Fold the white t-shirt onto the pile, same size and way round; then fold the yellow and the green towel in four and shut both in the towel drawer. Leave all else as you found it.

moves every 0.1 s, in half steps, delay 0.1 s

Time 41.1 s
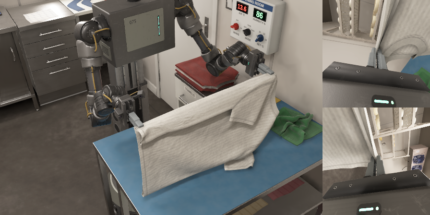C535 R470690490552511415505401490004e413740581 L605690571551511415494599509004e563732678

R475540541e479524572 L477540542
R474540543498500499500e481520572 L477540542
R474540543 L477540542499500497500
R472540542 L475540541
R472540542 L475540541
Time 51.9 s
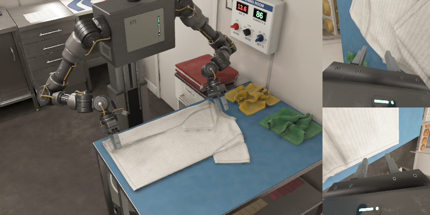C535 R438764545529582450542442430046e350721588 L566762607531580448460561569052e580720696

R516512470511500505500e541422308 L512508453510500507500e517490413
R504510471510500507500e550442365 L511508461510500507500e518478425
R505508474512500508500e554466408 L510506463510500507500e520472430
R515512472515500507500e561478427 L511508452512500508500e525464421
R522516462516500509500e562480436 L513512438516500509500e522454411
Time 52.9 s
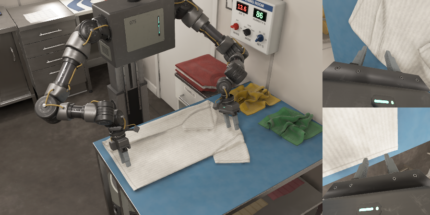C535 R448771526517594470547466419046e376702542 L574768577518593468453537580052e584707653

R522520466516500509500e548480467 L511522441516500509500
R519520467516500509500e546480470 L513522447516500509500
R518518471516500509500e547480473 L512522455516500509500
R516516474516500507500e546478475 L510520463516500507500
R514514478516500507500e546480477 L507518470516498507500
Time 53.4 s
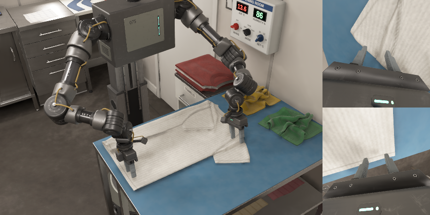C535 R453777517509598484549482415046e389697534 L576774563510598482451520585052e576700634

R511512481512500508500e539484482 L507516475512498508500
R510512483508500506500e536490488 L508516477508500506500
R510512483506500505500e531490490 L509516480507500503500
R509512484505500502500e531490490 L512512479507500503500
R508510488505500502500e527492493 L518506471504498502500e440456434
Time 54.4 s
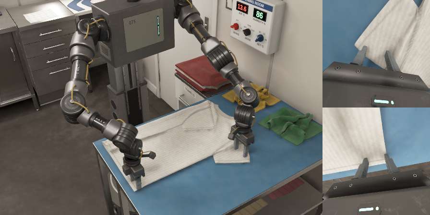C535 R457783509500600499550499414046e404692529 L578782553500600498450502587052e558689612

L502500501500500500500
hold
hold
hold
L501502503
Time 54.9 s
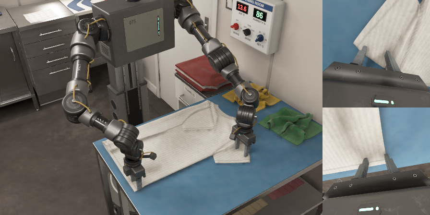C535 R457783509500600500550500414046e405692529 L579782554500600500450500586052e559691614

R498502505 L500504504
R494504508 L498508505
R495506506 L496508505
R499506502 L497508503
R500506500 L500506500
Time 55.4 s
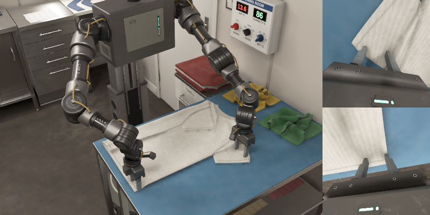C535 R457784510500600500550500413046e404693529 L579784555500600500450500586052e559692615

R500504500 L500506500500500500497
R500506500 L500508500
hold
hold
R499506502500500500494 L500506500500500500494
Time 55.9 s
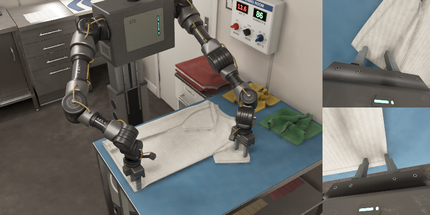C535 R457784510500600500550500413046e405693529 L579784555500600500450500586050e558692614

hold
R498506505500500500490 L499508502500500500493
R497506507
R498506505500500500490 L499506502500500500493
R497506507
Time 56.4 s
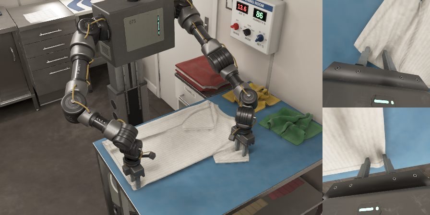C535 R456784511500600500550499413036e404693529 L579784555500600500450500586037e559692614

R498506505500500500496 L499508502500500500493
R496506505
R496506505502500501493 L501506503500500500493
R495506506
R498506505500500500494 L499508502500500500493
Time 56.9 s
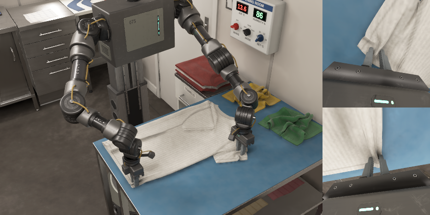C535 R456784513500600500550500414016e402693529 L578784555500600499450501586018e559693615

R495506506
R495506506500500500496 L498506504500500500496
R494508508
R495506506 L500506504502500501495
R494506508 L500508504
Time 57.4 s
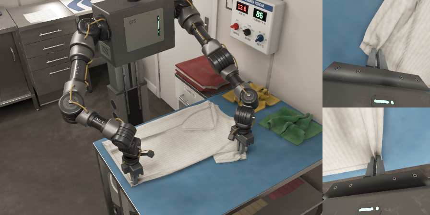C535 R455784514501600499550499413005e401693530 L578784556500600499450501587003e559693615

R494508508
L500506504
hold
R497506503
hold
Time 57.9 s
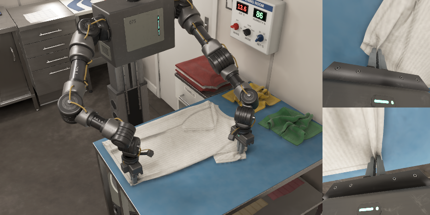C535 R455784515501600499550499413005e400694530 L578784556500600500450500587003e559693615

hold
L499508502e501518512
Le501540527
Le497554536
Le489556534
Le481552529
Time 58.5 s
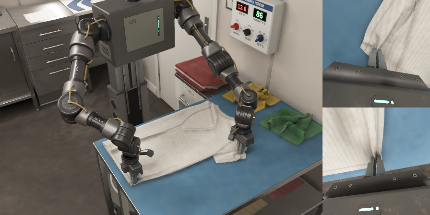C535 R455784515501600499550499413005e400694530 L578785556500600500450500587003e558702621

Le475550526
Le470544522
L501508503e469540519
Le469532515
Le471526511
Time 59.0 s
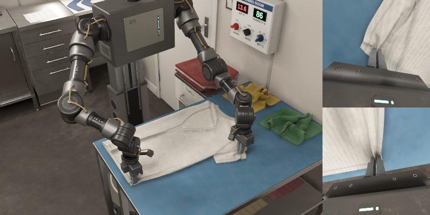C535 R454784515501600499550499413005e400694530 L578785556500600500450500587003e551712625

Le471518507
hold
Le477508498
R497504503 L500504504501500498500
R497500503500500500500 L500494504499498497500
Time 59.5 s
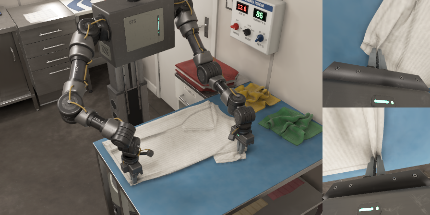C535 R454784515501600499550499413005e400694530 L578785556500600500450500587003e546715625

R497496503498500499500 L501486507497498497500
R496492505496500498500 L500478509496500498500
R496488505496500498500 L500476511496500498500
R498488505496500498500 L497476512495500498500
R498490504496500498500 L494476513
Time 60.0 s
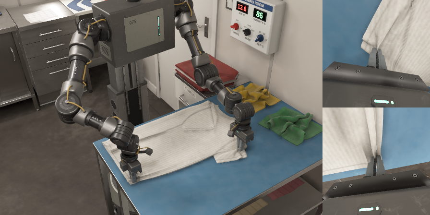C535 R454783516502600497550497414005e397693530 L578780558502600497449504586003e543721631

R496492505496500498500 L493476515497500497500
R496490505495500498500 L493474515495500496500
R496490505493500497500 L492472518491500496500
R497490507490498493500 L490470522489500495500
R496488509490500493500 L488466527490500493500
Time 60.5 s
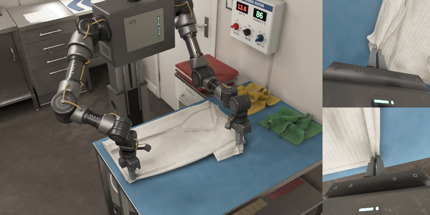C535 R453780517504600493550492414005e394692530 L576774561505600492449509586003e541726636

R495488511490500493500 L483464532490500493500
R493488510490500493500 L481464537490500493500
R492488512489500495500 L479464541490500493500e487528549
R492488512487500494500 L477464542489500495500e490526551
R492490512488500492500 L477468542489500495500e489524550
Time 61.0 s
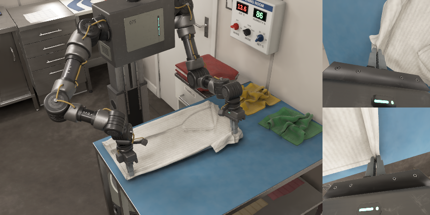C535 R451777519510598482549479416005e385692532 L571763571512597481451522584003e536736651

R492492512490500493500 L477472542490500493500
R492494512490500493500 L476478544490500493500
R494496513490500493500 L477484540490500493500
R495496511490500493500 L477492540489500495500
R495498511492500494500 L478498538491500496500
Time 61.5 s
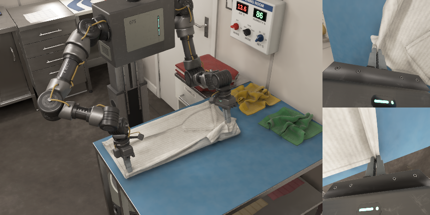C535 R450775522516595473548469418005e379692534 L566757581517595473452532582003e533740662

R493500510491500496500 L478502538491500496500
R493502510491500496500 L476506538492500494500
R495502511492500494500 L477508540492500494500
R495502511492500494500 L477510540493500497500
R495502511492500494500 L476512539493500497500
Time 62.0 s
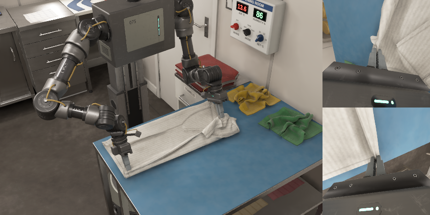C535 R448775525520591465546459421005e372693537 L559758593521591464454542578003e530744681

R494504508491500496500 L476514538492500494500
R495504506491500496500 L478516538492500494500
R496504509492500494500 L479518537491500496500
R496504509492500494500 L480516535491500496500
R494504508491498496500 L482516531492502494500
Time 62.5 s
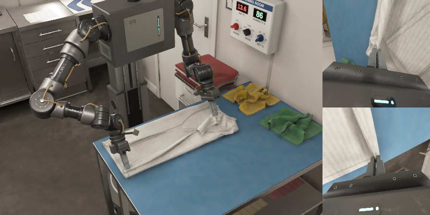C535 R447776527524588459544452424005e368695541 L553762602525587458455549575003e533744696

R497504507493498497500 L481518529493502497500
R498504505495500496500 L480518524495500498500
R498504505495500496500 L478518521494500499500
R498504504495500498500 L483520519495502498500e647420470
R498506504495500498500 L479524517e630418436
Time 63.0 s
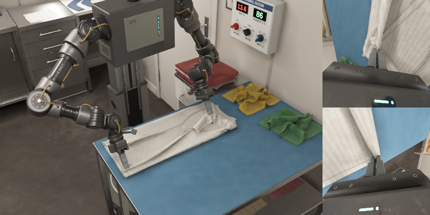C535 R446777529527584453543446428005e363696545 L548766610529583452458556571003e569728703

R498506505 L483524519498500499500e618412399
R496506505497500497500 L484528521e588420382
R497506503497500497500 L491528520498500499500e557430372
R497506503495500498500 L493532521499500497500e529442366
R498508504495500498500 L496534518497500497500e502460374
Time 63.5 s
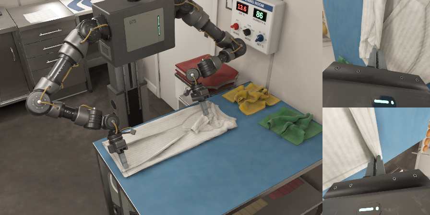C535 R445779530529582451541443429005e361698547 L544772615529581449459559570003e590707672

R498508504495500496500 L495536515495500496500e482478393
R498508504495500496500 L493532510495500496500e476494421
L496518505e483500460
Le492500488
hold
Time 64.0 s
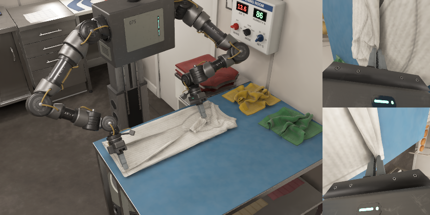C535 R445781531531579448540439431005e360700549 L543778618531579447460561568003e587704655

hold
hold
hold
hold
hold
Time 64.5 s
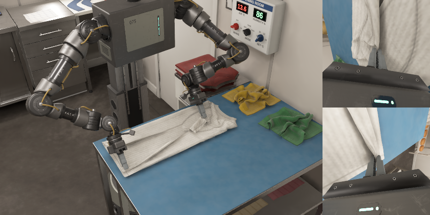C535 R445781531531579448540439431005e361700549 L543778618531579447460561568003e587704655

R500500500
L498500499
hold
hold
hold
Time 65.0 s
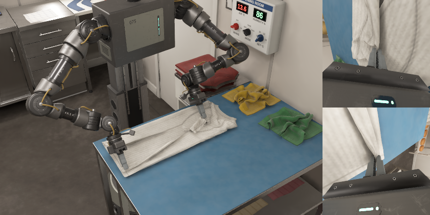C535 R445781531531579448540439431005e360700549 L542778618531579447460561568003e587704655

hold
R500500500499500502504 L500500500500500500510
R500500500499500502512 L500502500500500500513
R499498502500500500500
R499498502500500500508 L499500502500500500509
hold
R499498502500500500508 L498502504500500500508
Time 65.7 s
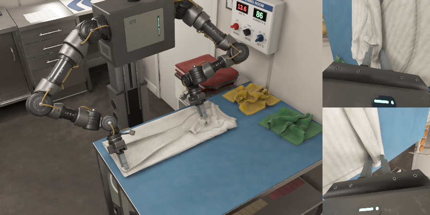C535 R444781531530579447541439432025e361700549 L542779618531579447460561568025e587704655

R498498504
R498498505500500500506 L498500504500500500505
R494494508 L494494508
R492488514500500500506 L492488514500500500506
R489478519 L489478519
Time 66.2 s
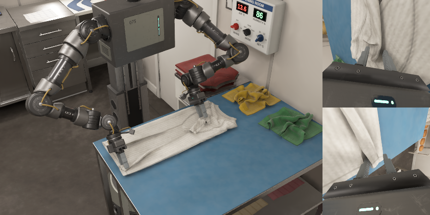C535 R444780532531579447540439432039e360700549 L542778619531579447460561568038e587705657

R488472523500500500505 L488472521498500499505
R488470521 L488468521
R490468517500500500504 L490468517500500500504
R493472510 L493470510
R497474507500500500503 L495472506500500500504
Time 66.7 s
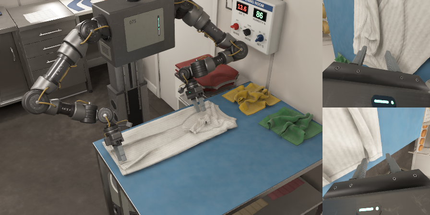C535 R441772538531579448541439432054e356697551 L539771625531579448460561568053e589710676

R498472504 L496472505
R498472504500500500504 L498472504498500499503
R499472502 L497472501
R499474502 L497474501
R500484500 L499484502
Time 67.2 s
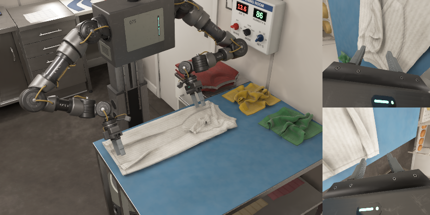C535 R440765539531579448541439432061e354694550 L538764626532579447460562568060e590710681

L500492500
hold
hold
hold
R500498500
hold
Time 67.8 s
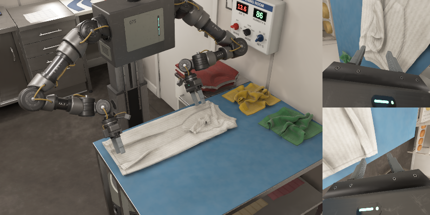C535 R440763539531579448540439432061e354694550 L538762626532579447460562568060e590710682

L502500501
hold
hold
hold
B499500497
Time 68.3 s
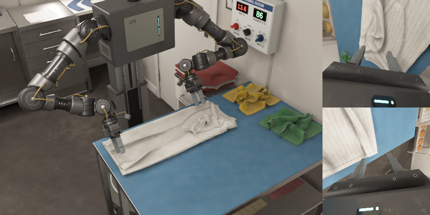C535 R440763539531579448540439432061e354694550 L538762626532579447460562568060e590710682

B496500488
L499500502 B492500475
R495500502 L497500501 B488500462
B484501451
B481501442
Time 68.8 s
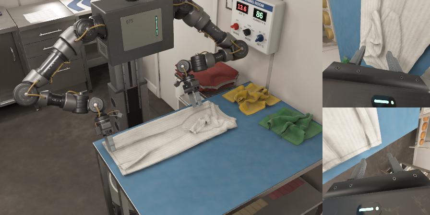C535 R427763544526580445535439428061e344694559 L532762622527579445466562571060e589710675

B478501435
B477501430
R500498502500502500500 L500500500 B476502426
B475502424
B475502426
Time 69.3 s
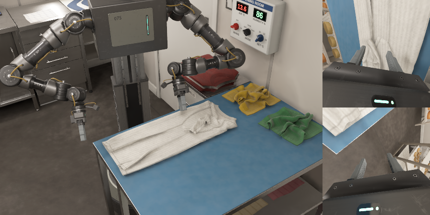C535 R390763566510580440514439422061e315694601 L512762613512579439486562577060e581710651

B477502430
B479501436
R502500498 L502500500 B481501444
B484501453
R502500498 L502500500 B488501464
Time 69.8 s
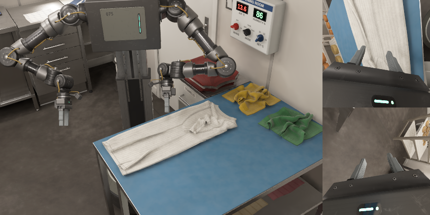C535 R360763597494579440493439421061e296694656 L490762611495579438507562578060e565710627

B492500476
B496500488
R503500497500498500500 L504502499
hold
hold
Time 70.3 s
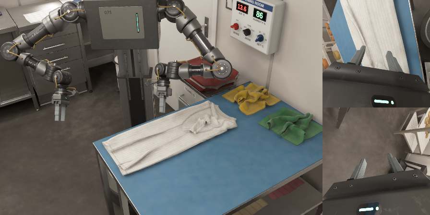C535 R356763602492579440490439421061e295694665 L487762611493579439510562578060e563710624

R500500500
hold
hold
hold
hold
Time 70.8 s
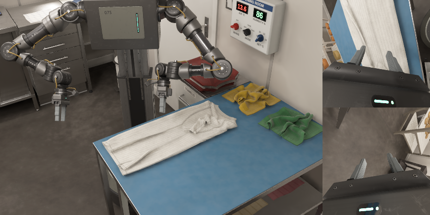C535 R356763602492579440490439421061e295694664 L487762611493579439510562578060e563710624

Le504510517
Le507524539
Le507534554
Le504536559
Le500534558
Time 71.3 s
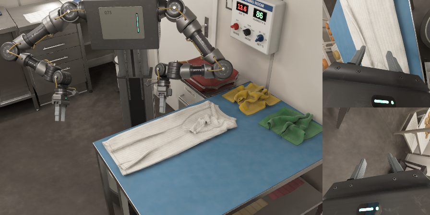C535 R356763602492579440490439421061e295694664 L487762611493579439510562578060e564716634

Le496534559
Le494536559
Le489536558
Le484536560
Le480534561
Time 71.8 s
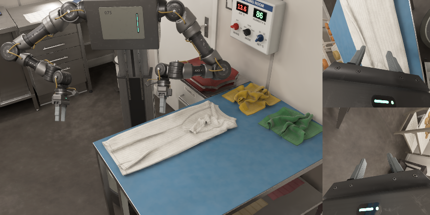C535 R356763602492579440490439421061e295694664 L487762611492579439510561578060e562725649

Le475534560
Le471532559
R513500495501502498500 L497498486501492506500e475524539
R528502489504504493500e503478444 L495500470503482512500e482514519
R534502486506506490500e507462410 L495502462505478513500e487510507
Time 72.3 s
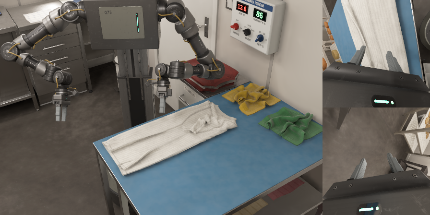C535 R359763601493580441487440421061e295692659 L487762608493579439503561579060e556731661

R529502485506508492500e518460397 L495502462505480513500e489510507
R528504489506506492500e533470391 L493500465505480513500e487510507
R527504491506506492500e548476385 L492498465504478516500e480512511
R526504490508508492500e561480386 L491500461504476517500e469518516
R529504485508510490500e564486398 L489500455506474517500e458522521
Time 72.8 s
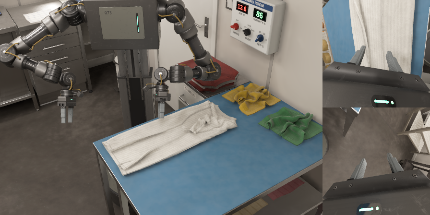C535 R367763598496583444479444420061e301686637 L485763600494581442482556581060e553734663

R533506482508510490500e560490417 L489500453507472519500e446528521
R535506481508510490500e552494436 L489500453507470519500e436528518
R536504485510510489500e547492447 L487498454507470519500e434524508
R538504487510508489500e542490455 L485500456507472519500e432520500
R539502484508508490500e535492465 L485502456505472519500e436516491
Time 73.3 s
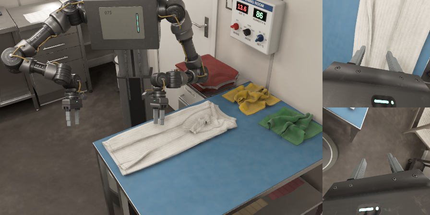C535 R377764593500587451466453418061e317682616 L481764586494585447450543575060e533742669

R539502484506508490500e530498472 L485502454505472519500e440512482
R537502485506508490500e525500477 L485502454507472519500e447510476
R538504487507508488500e524500482 L483502457507472519500e452506473
R538502489507510488500e523502484 L483500457507470519500
R538502487507510488500e521504487 L482502459507470519500
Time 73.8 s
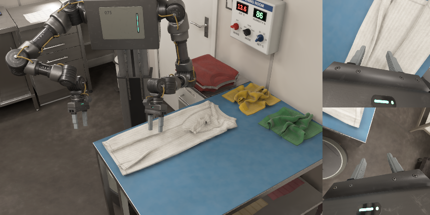C535 R387765589505590456455462419061e324682610 L477764575493587451425528560060e518744663

R538502489508508490500 L482502459507472519500
R536502489506508490500 L480504460507472519500
R536502489505508488500 L480504460507472519500
R535504490508510490500 L480504460508472515500
R535504490511512493500 L478504460511472512500
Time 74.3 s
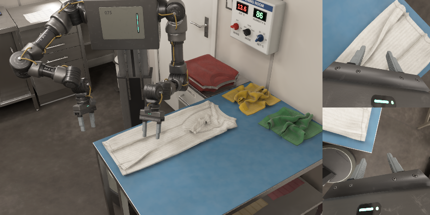C535 R397766586510592461446472421061e330684606 L472766564491588454409511540060e509744654

R537506491512514497500 L477506458514470509500
R539510492512516499500 L476510459516470506500
R541512492514516499500 L471510458514472507500
R539512492514516499500 L470512460514472507500
R537512493514516499500 L470512460514472507500
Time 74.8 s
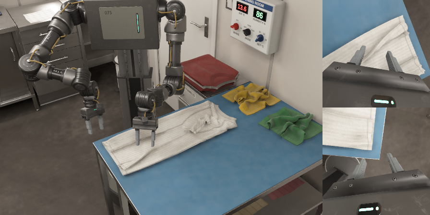C535 R407768584507595471434483427061e343685600 L465768553495593465401500515060e502739638

R538514495514516499500 L470512460514472507500
R538516495512514497500e544504487 L470514460514472509500
R536518495512514497500e544500487 L470514462514470507500
R532516494514516499500e541492484 L471514466514472507500
R528516495514516499500e540492486 L474514469514472507500
